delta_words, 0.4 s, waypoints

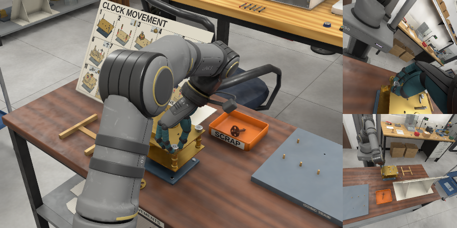R 2 584 713, 1 100 0, -94 1 -33, 11, tips 13 27 105, 21 49 106, 5 51 105. Base. Camera 702, 0 57 82, 100 1 0

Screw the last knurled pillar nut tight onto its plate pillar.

R left 1 up 1 near 1 cw 47 close 11t501513496i498495498m499493497 B500500500
